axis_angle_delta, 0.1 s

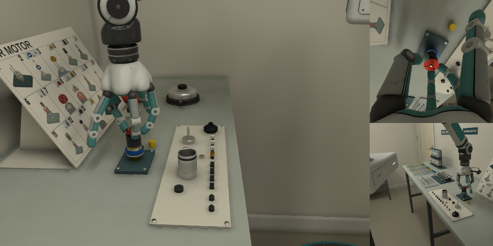R 547 379 937, -1 -2 -100, -99 14 0, 28, tips 0 -22 146, 99 -32 141, 13 18 147, -13 18 147, -89 -29 145. Camera 161 889 1212, 42 -82 -39, -90 -44 -3

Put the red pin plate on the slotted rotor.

position: 0.0 0.0 -0.4; gripper: 1.3; thumb: 0.0 0.8 -0.4; index: 0.1 0.0 -0.1; middle: -0.5 -0.7 -0.3; ring: 0.5 -0.6 -0.4; little: 0.0 0.0 0.0
